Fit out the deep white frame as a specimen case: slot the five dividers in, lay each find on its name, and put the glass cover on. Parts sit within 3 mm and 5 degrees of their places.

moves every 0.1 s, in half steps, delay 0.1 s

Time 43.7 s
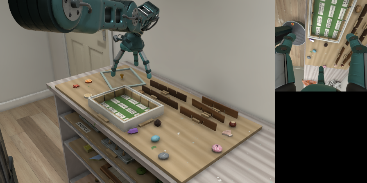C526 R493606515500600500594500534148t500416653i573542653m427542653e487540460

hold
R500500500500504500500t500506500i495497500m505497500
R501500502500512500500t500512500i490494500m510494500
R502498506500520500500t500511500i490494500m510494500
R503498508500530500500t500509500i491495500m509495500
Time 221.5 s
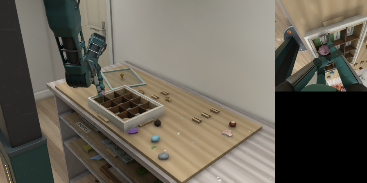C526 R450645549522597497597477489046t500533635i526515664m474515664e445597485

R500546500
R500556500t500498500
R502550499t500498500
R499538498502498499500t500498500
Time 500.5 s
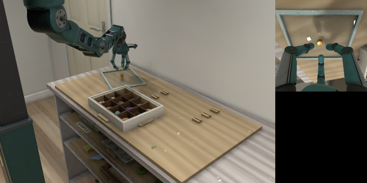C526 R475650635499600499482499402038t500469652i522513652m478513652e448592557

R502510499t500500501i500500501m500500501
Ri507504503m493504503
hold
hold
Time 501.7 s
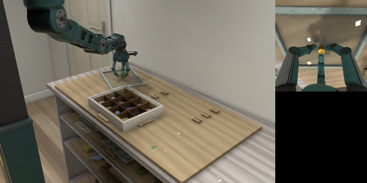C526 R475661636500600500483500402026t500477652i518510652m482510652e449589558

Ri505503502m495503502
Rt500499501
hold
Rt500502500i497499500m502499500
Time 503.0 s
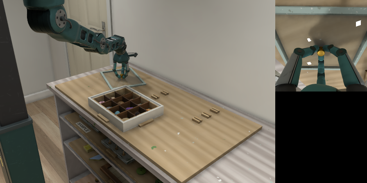C526 R475663636500600500482500402015t500484653i512507654m486508653e449588558

Rt500521488i476486481m526485481
R500496500500500500500t500519489i477487483m524486483
hold
R500498500
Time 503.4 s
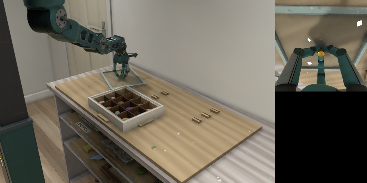C526 R475663636500600500483500402009t500487651i510506651m489507651e449588558

hold
R500494500
R500490500
R500488500
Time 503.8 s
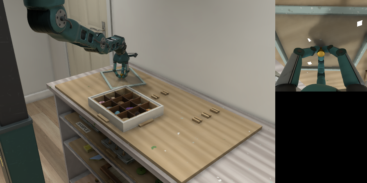C526 R475663636500600500483500402009t500487651i510506651m489507651e449588558

R499486498
R499484498
R500484500
R500484500
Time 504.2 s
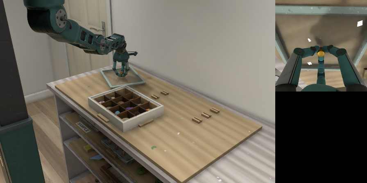C526 R475660636500600500483500402009t500487651i510506651m489507651e449590557

R500488500
R500492500
hold
hold
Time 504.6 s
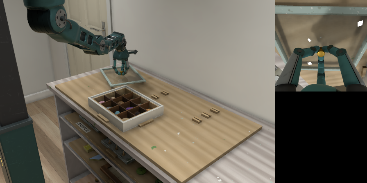C526 R475658636500600500483500402009t500487651i510506651m489507651e449591557

hold
R500494500
R500480500m523485483e500484500
R499466498m523485483e500466500
R499460498m523485483e500458500
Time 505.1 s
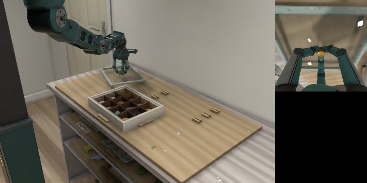C526 R475656636500600500483500402009t500487651i510506651m489507651e449589557

R501470497i478486484m523485483e500468500
R502484499i478486484m523485483e501484502
Ri478486484m523485483
R500498500i478486484m523485483
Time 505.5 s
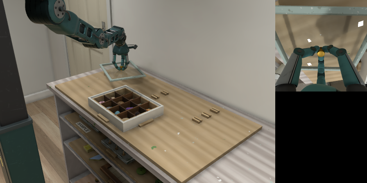C526 R475650636500600500483500402009t500487651i510506651m489507651e449583557

Ri478486484m523485483
Ri478486484m522485483
R499496498t500519489i478486484m522485483
R501480494i478486484m522485484
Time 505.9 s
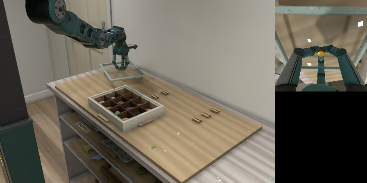C526 R475650636500600500483500402009t500487651i510506651m489507651e449583557

R502464484500498500500i478486484m522485484
R502468457500496500500i478486484m522485484
R505482429500494500500i478486484m522485484
R507492411500492500500i478486484m522485484
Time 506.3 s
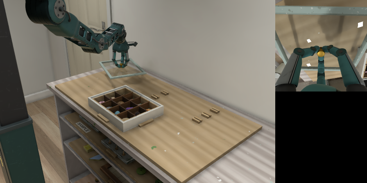C526 R475645632500600500484500401009t500487651i510506651m489506651e448590552

R509494400500490500500i478486484m522485484
R509498392498488501500i478486484m522484484
R508498391498488501500i478486484m522484484
R508498391498490501500i478486484m522484484
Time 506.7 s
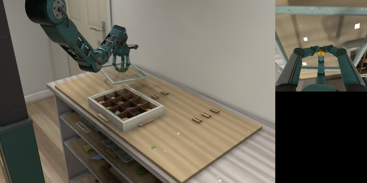C526 R477644610500600501491501400009t500487651i510506651m489506651e447606536

R509500392498490501500i478486484m522484484
R509500392500490500500i479486484m522484484
R509498392500490500500i479486484m522484484
R509498392498490501500i479486484m522484484
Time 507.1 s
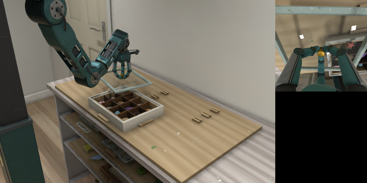C526 R479644586500600501499501400009t500487651i510506651m489506651e444615520

R509500392497488499500i479486484m522484484
R509500392497488499500i479486484m522484484
R509500392498490501500i479486484m522484484
R509500395498490501500i479486484m521484484
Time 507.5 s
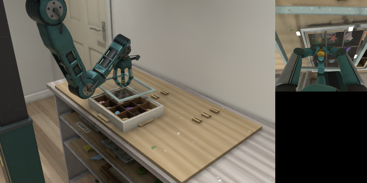C526 R481644563500600500507500400009t500487651i510506651m489506651e440620506

R509504402500490500500i479486484m521484484
R507510425500492500500i479486484m521484484
R504518459i479486484m521484484
R503520486i479486484m521484484
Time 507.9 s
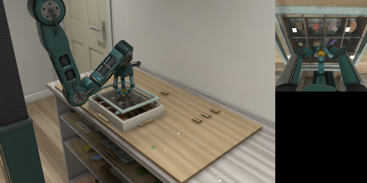C526 R482645542500600501514501401009t500487651i510506651m489506651e436622496

Ri479486484m521484484
R500502500i479486484m521484484
Ri479486484m521484484
Ri479485484m521484484
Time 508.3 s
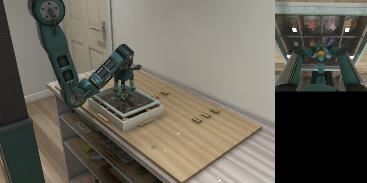C526 R482648540500600500514500401009t500487651i510506651m489506651e434623495

Ri479485484m521483484
Ri479485484m521483484
Ri479485484m521483484
Ri479485484m521483484
R500500500i479485484m521483484
R502506499i479485484m521483484
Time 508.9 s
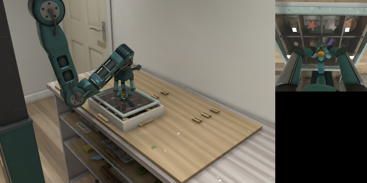C526 R482648540500600500514500401009t500487651i510506651m489506651e434623495

R502512499501498502500i479485484m521483484
R502512499i479485484m521483484
R500510500i479485484m521483484
R500510500i479485484m521483484
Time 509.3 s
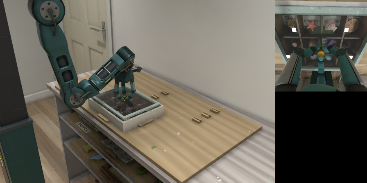C526 R483651540499600501515501401009t500487651i510506651m489506651e434623495

R500508500i479485484m521483484
R500506500i479485484m521483484
R500504500t500520488i480485484m521483484
Ri480485484m521483484
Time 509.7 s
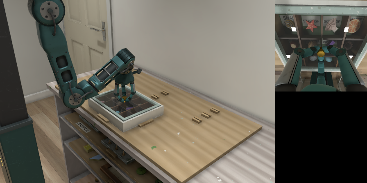C526 R483653540499600501515501401009t500487651i510506651m489506651e433623495

Ri480485484m521483484
Ri480485485m521483484
Ri480485485m521483484
Ri480485485m521483484
Ri480485485m520483484
Ri480485485m520483484
Ri480485485m520483484
R500502500t500511494i488491492m512490492
Rt500501500i499499500m501499500
Rt500499500i501500500m499500500
Rt500498500i501501500m499501500
R500502500500500500500t500498500i502501500m498501500
Rt500497500i502501500m498501500
Rt500490501i510506501m491505501
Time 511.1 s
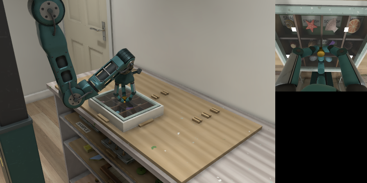C526 R483653540500600501515501401012t500485651i511507651m487507651e433623494

Rt500482501i518510501m484509501
Rt500474501i525514501m477513501
Rt500470499i528516499m473516499
R500502500t500476498i526515498m475515498
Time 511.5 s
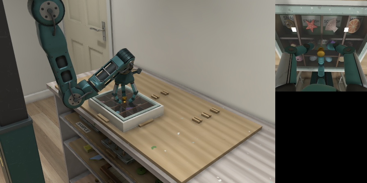C526 R483652540500600501515501401052t500463652i528516651m472516651e433623494

Rt500495500i520512498m480511498
Rt500506502m490506500
R500498500t500509502i500500501m506497502
Rt500506501i490494503m511494503
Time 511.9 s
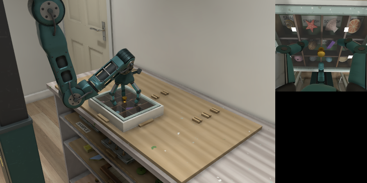C526 R483653540500600501515501401094t500452652i551530649m450529650e433623494

R500498500t500504500i487493503m511493502
R500494500t500503500i496498502m504498501
R501488502t500514497i485491498m516491497
R501476502t500522493i474485492m527485491
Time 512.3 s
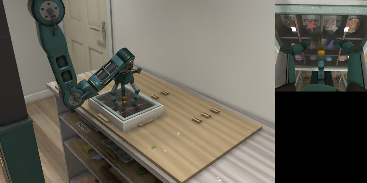C526 R482651540499600501515501401074t500458653i542524653m460523653e433623495

R500460500t500496500i498499500m501500500
R500444500i507504502
R500434500
R501442502500500500500
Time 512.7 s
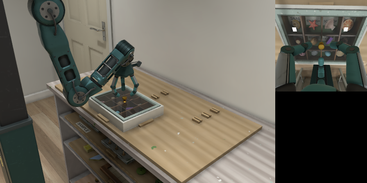C526 R483642540500600501515501401063t500459652i534520652m466519652e437622496

R501470502
R500492500
hold
hold
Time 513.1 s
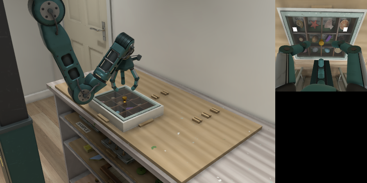C526 R483636540500600501515501401069t500457652i537521652m463521652e441621499

hold
R500492500e500492500
R500478500e500478500
R500462500e500464500
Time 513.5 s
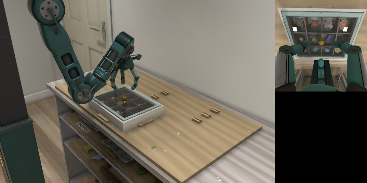C526 R483634540500600501515501401069t500457652i537521652m463521652e441621499

R500450500e504456502
R500448500e505456504
R500454500e503458501
R500458500e500458500
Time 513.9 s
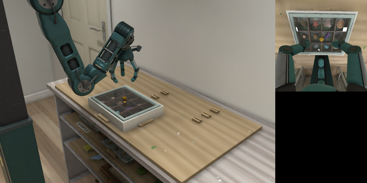C526 R483623540500600501515501401069t500457652i537521652m463521652e442612499

R500458500e499458498
R500464500e496458498
R500476500e489464495
R500490500
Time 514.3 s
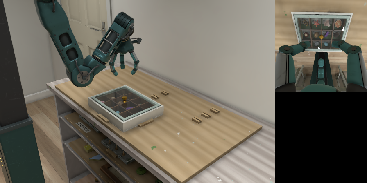C526 R483615540500600501515501401069t500457652i537521652m463521652e442602499

hold
hold
hold
R500498500
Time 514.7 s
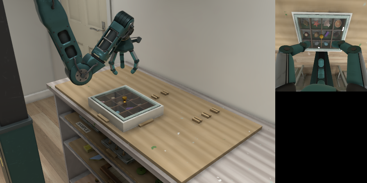C526 R483615540500600501515501401069t500457652i537521652m463521652e441600499

hold
hold
hold
hold
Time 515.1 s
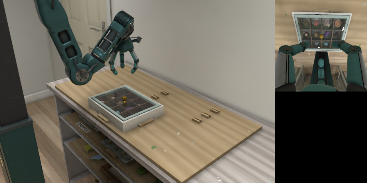C526 R483614540500600501515501401069t500457652i537521652m463521652e441600499

hold
hold
hold
hold
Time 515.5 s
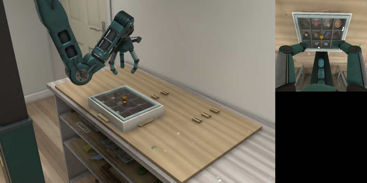C526 R483614540500600501515501401069t500457652i537521652m463521652e441600499

done
